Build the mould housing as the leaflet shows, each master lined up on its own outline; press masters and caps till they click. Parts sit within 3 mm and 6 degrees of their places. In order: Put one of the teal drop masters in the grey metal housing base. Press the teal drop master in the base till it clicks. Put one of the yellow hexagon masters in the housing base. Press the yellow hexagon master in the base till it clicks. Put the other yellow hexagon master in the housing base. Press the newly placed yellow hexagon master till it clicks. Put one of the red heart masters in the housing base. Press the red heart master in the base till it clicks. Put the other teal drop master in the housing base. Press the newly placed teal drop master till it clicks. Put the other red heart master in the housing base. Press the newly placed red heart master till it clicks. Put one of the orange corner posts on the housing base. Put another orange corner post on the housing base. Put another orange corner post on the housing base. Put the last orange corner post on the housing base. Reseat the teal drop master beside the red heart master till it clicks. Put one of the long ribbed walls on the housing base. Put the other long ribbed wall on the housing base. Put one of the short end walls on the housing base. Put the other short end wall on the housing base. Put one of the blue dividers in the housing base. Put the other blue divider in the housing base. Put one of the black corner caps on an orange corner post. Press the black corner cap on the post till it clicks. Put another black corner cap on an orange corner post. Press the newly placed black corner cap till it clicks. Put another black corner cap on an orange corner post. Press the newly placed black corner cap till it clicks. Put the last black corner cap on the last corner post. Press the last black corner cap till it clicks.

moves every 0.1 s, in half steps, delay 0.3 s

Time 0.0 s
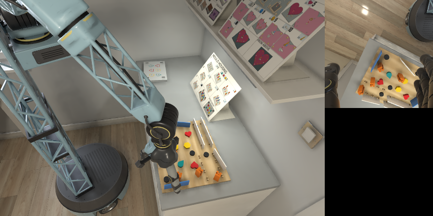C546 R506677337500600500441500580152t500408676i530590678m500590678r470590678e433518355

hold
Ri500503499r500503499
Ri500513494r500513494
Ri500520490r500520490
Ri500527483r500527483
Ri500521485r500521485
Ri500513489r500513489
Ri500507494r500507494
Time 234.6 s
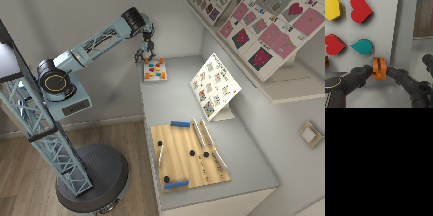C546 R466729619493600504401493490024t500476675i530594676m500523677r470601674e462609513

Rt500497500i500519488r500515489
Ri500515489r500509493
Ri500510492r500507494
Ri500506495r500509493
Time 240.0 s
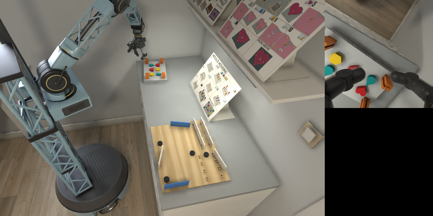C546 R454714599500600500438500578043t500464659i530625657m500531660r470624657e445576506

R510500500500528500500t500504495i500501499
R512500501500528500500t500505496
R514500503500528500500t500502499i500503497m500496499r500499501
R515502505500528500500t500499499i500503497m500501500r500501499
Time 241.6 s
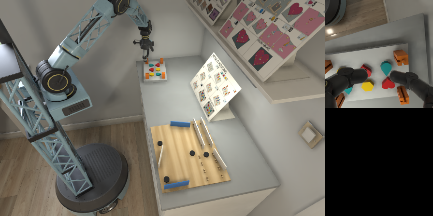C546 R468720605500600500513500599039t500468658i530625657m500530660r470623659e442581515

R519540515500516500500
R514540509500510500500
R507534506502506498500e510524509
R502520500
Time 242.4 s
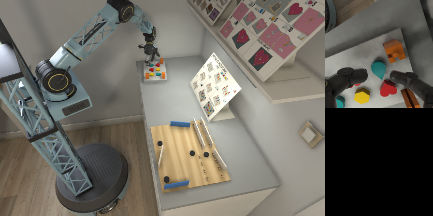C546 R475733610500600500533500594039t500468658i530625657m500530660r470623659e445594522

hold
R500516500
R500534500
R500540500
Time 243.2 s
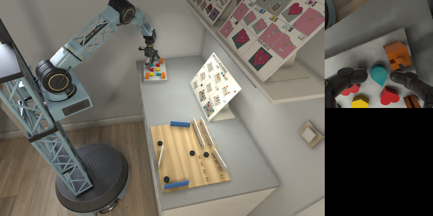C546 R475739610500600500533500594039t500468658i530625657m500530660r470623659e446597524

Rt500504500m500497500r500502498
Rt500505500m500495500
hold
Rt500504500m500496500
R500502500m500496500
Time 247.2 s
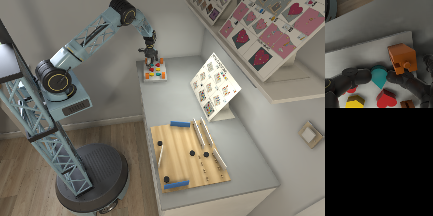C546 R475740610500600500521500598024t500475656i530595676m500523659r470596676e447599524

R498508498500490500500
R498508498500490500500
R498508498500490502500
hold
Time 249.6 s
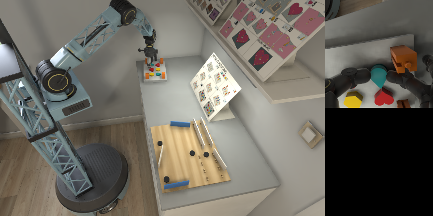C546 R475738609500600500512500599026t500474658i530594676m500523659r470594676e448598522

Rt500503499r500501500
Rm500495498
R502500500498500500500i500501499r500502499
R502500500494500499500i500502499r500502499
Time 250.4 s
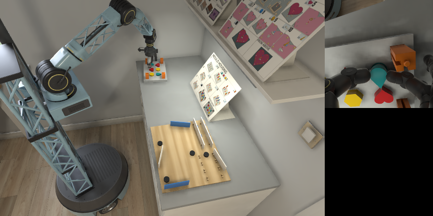C546 R475738609500600498512502599026t500473658i530596675m500523660r470596676e447598523

R500504500
R500504500
R500504498
R500504498i500502499
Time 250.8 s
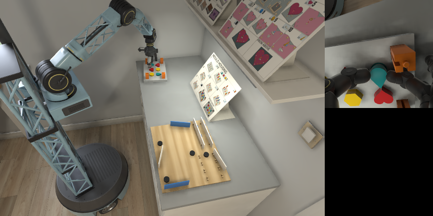C546 R475738610501600495512505599026t500473658i530598675m500523660r470599675e447599525

R500502500
hold
hold
Rt500501499m500498499
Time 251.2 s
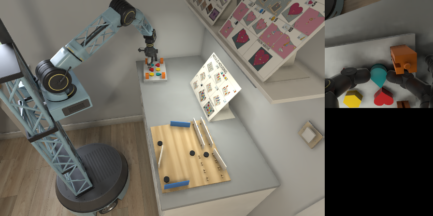C546 R475739610501600495512505599026t500473658i530599674m500523660r470599674e447600525

Rt500501500i500499500m500499500
Rt500499500m500501500
hold
Rt500498500i500501500m500501500
Rm500501500
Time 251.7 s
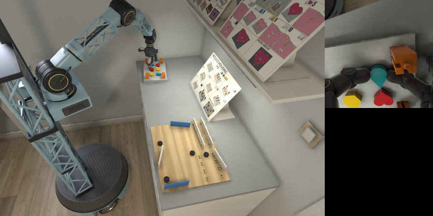C546 R475739610501600495512505599027t500473658i530600674m500523660r470599674e447600525

Rt500495500m500504500
Rt500496500
Rt500498500i500511494r500512493
Ri500516490r500516490
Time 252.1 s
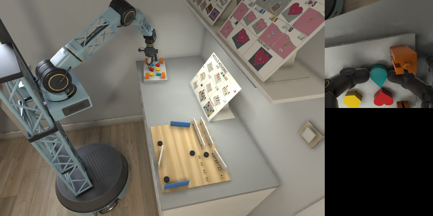C546 R475739610501600495512505599030t500471658i530600674m500525660r470599674e447600525

R500496500i500516489r500516490
R500490500t500501500i500513490r500513491
R502482500502504500500i500510492r500510492
R504474501502512498500r500507494
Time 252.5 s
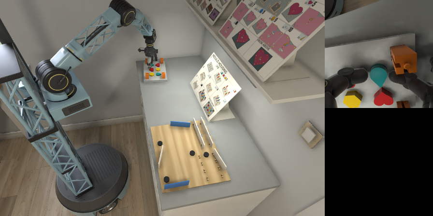C546 R475739610501600495512505599037t500468658i530606671m500528660r470605671e447600525

R505476505504522499500i500504497
R506486510506530499500
R509496512511534498500r500501499
R513498513513536497500
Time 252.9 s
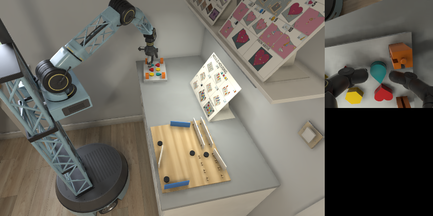C546 R476736610501600496516503599036t500469658i530623659m500529660r470622659e446597524

R513498515513534495500
R511500517513532495500
R509504514511524496500e496494501
R508502510509516496500e498496500
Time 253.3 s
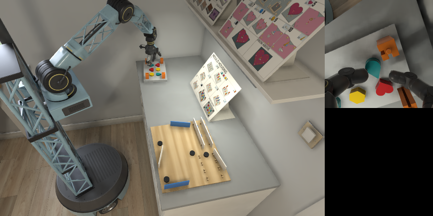C546 R477734612502600502538497593036t500469658i530625657m500529660r470624657e444595524

R507502504505510497500
hold
hold
hold
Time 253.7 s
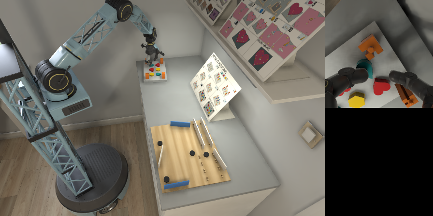C546 R480735615506599509554489584036t500469658i530625657m500529660r470624657e443593525

R500504500
R500510500
R500518500
R500520498
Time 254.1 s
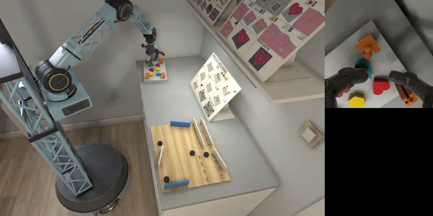C546 R480735616507599510555488583036t500469658i530625657m500529660r470624657e443593525

R500528500
R502532500
R502530500t500498503
hold
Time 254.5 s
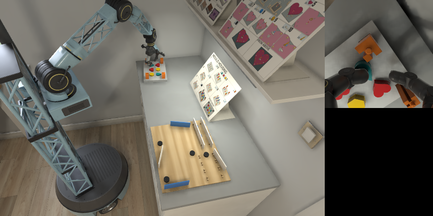C546 R480737616507599509555489583035t500470656i530625657m500529660r470624657e443594525

R503526503t500497506
hold
Rt500496507
R503512503t500496508
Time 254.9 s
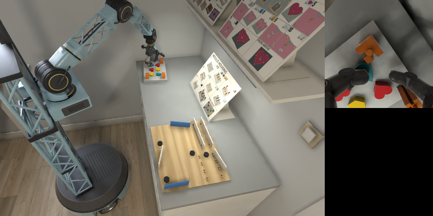C546 R479737615506599508555490583035t500471654i530625657m500529660r470624657e443596526

R503488503505500497500
R502460500t500496508
R501432496502500498500t500496505
R500412492498500502500t500500499
R503414486492500506500t500502496
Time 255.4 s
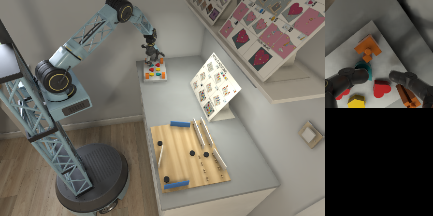C546 R480736616506599509555490583036t500469658i530625657m500529660r470624657e443595526

R504432482488500509500t500503496
R503456478486500509500t500502497
R502478484488500508500
R502494492
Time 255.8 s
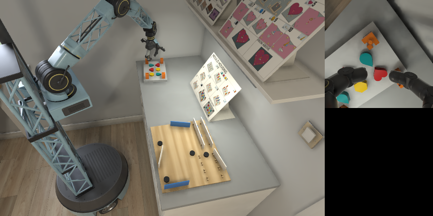C546 R480723615506599508555490583039t500466662i530625657m500529660r470624657e441586521

hold
hold
hold
Rt500499500m500501500
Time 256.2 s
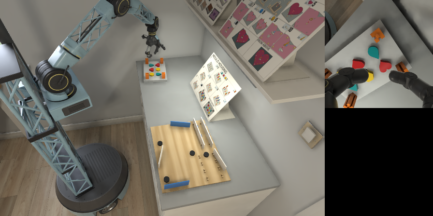C546 R480715611500600500556500583036t500469658i530625657m500529660r470624657e441585520

Rt500493508i500495504m500508507r500496504
Rt500476518i500486511m500526517r500485512
Rt500454519i500478515m500547518r500474517
Rt500453511i500474515m500550509r500472516
Rt500462501i500479511r500480510
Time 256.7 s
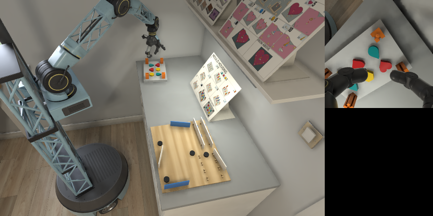C546 R481715611500600500556500583045t500465663i530621660m500534665r470623659e441586520

Rt500479497m500515498
hold
hold
R502496492t500500499i500497500m500498500r500498500
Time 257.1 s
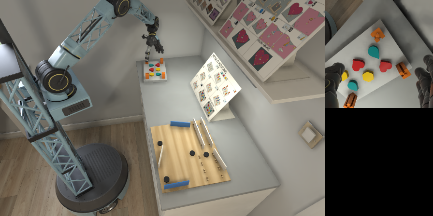C546 R481715611500600500556500583151t500413678i530594677m500588679r470593677e441586520

R508492483500502500500t500504500i500494500m500495500r500494500
R519492463500504500500t500508500i500492500m500492500r500492500
R527498445500508500500t500510500i500491500m500491500r500491500e517480463
R532502433502508500500t500510500i500490500m500490500r500490500
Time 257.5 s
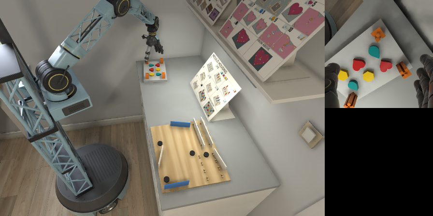C546 R481715611500600500556500583152t500408676i530590678m500590678r470590678e441585520

R534498432502508500500t500508500i500490500m500490500r500490500
R534498432500508500500t500507499i500490499m500490499r500490499
R533500434500508500500t500506499i500490499m500490499r500490499
R534500432500508500500t500506500i500489500m500490500r500489500
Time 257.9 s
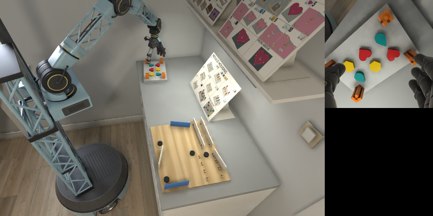C546 R486714599500600501560499580132t500420677i530576678m500576679r470576678e444581513

R534500432500508500500t500507499i500489500m500490500r500489500
R534500432500508500500t500508499i500489500m500489500r500489500
R534500432500508500500t500509500i500489500m500488500r500489500
R534500432500508500500t500510500i500489500m500488500r500489500
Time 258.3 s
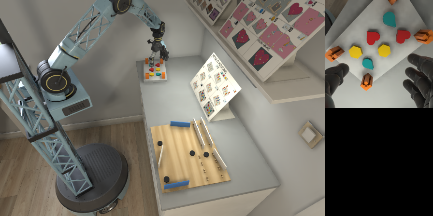C546 R493714586501600501564499577113t500428676i530563678m500564678r470563678e446577505

R534500432500510500500t500510500i500489500m500489500r500489500
R534498434500508498500t500510500i500488500m500489500r500488500
R534500432500508498500t500510500i500488500m500489500r500488500
R532500429500508500500t500510500i500488500m500488500r500488500e514490458
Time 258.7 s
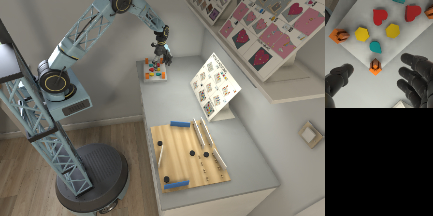C546 R500714572501600501568498573088t500438676i530550678m500549678r470550678e448573497

R534500432500510500500t500510500i500489500m500488500r500489500e514492456
R536498432500508500500t500511500i500489500m500488500r500489500
R534500432500508500500t500512500i500489500m500489500r500489500
R532500431500508500500t500512500i500495500m500495500r500495500
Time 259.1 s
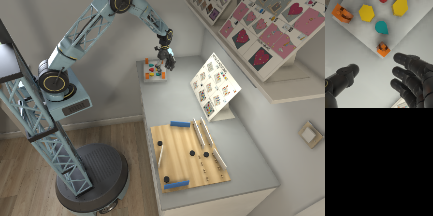C546 R507714558502600502573498569063t500449676i530535678m500536678r470535678e450570489

R534500432500508500500t500512500i500495500m500495500r500495500
R534500432500508498500t500512500r500497500
R534500432500508498500t500512500i500497500m500497500r500497500
R532500431500508500500t500502500m500498500
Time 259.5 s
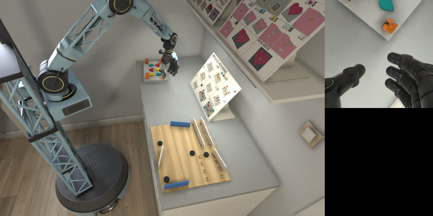C546 R514714545502600502576497564039t500462676i530525678m500525678r470525678e452569481

R534498432500508500500t500503498i500497499m500497499r500497499
R534500432500510500500t500503500i500499500m500499500r500499500
R534500432500510498500t500502500r500501500
R534500434500508498500t500504500i500499500m500499500r500499500
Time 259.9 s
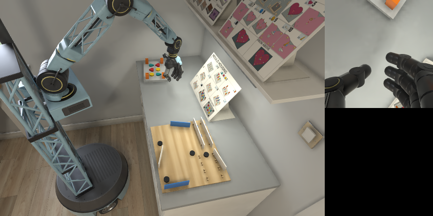C546 R521714531503600502580497560026t500472676i530522678m500522678r470522678e453567474

R534500432500508498500t500500501i500501500m500501500r500501500
R534500432500508500500t500500501i500501500
R532500431500508500500t500501500
R534498432500508500500e511504459
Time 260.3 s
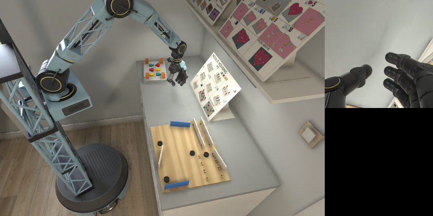C546 R528714517504600503583495555022t500475675i530521678m500520678r470521678e455567467

R534498434500508498500e509504459
R534500432500508498500
R532502431500508498500
R532500431500508500500
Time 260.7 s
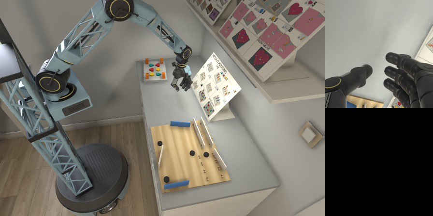C546 R534714505504600503586495550023t500475676i530522678m500522678r470522678e457567460

R534500432500508500500
R534500432500508500500
R532500433500508498500
R532500431500510498500
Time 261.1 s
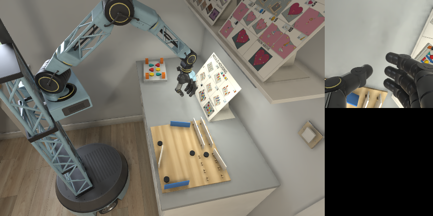C546 R542714490505600503589495545023t500476676i530522678m500522678r470522678e459569452

R534500432500510498500
R534502432500508500500
R534502434500508500500
R534504432500508498500
